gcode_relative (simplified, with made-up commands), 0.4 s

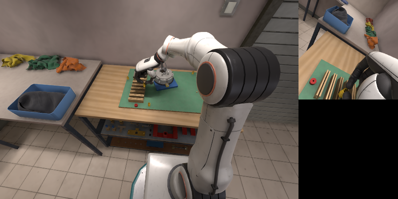R 579 248 921, 1 2 -100, 15 99 2, 0, tips 25 50 155, 26 80 157, 9 62 94, -14 59 84, -30 57 76. Base. Head 5 52. Camera 16 164 1466, 62 6 -78, 9 -100 0

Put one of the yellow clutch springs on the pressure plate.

G91 G1 X49.9 Y-31.1 Z12.2 A-0.1 B-0.1 C-13.6 S0.5
M100 (thumb) 0.3 1.5 -0.2
M100 (index) 0.3 -1.0 0.0
M100 (middle) 0.0 1.7 -3.8
M100 (ring) 0.2 1.3 -3.5
M100 (little) -1.0 1.7 -2.6
